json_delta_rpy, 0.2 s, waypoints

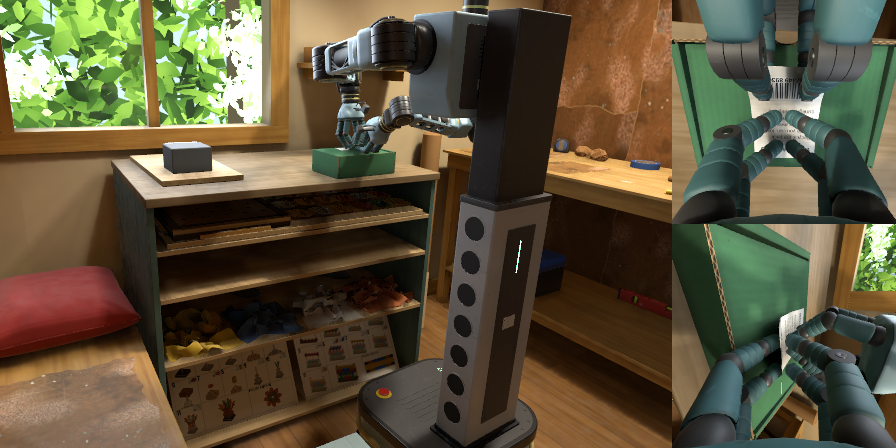R 463 -1 948, 83 -2 -56, 56 -2 83, 2, tips 18 -9 131, 19 9 130, -19 9 131, -19 -9 131. L 520 -3 941, -13 0 -99, 2 100 0, 3, tips 19 9 131, 19 -10 131, -19 -8 131, -19 9 131. Base. Camera -828 1019 1180, 78 -56 -29, -57 -82 4

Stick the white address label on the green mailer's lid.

{"right": {"position": {"x": -8.1, "y": 0.3, "z": 3.3}, "rotation": {"roll": 0.1, "pitch": 0.1, "yaw": 0.0}, "grip": 0.11, "thumb": {"thumb_x": 0.0, "thumb_y": -6.1, "thumb_z": -0.5}, "index": {"index_x": 0.0, "index_y": 4.5, "index_z": 0.1}, "middle": {"middle_x": 0.0, "middle_y": 4.8, "middle_z": 0.2}, "ring": {"ring_x": 0.0, "ring_y": -6.6, "ring_z": -1.0}}, "left": {"position": {"x": 0.3, "y": 0.3, "z": -5.0}, "rotation": {"roll": 0.0, "pitch": 0.4, "yaw": 0.0}, "grip": 0.04, "thumb": {"thumb_x": -0.1, "thumb_y": 0.5, "thumb_z": -0.2}, "index": {"index_x": 0.0, "index_y": -0.4, "index_z": 0.5}, "middle": {"middle_x": 0.0, "middle_y": -3.1, "middle_z": 1.9}, "ring": {"ring_x": 0.0, "ring_y": 1.0, "ring_z": 2.0}}, "base": {"forward": -0.1, "left": -0.1, "turn_left": 0.0}}
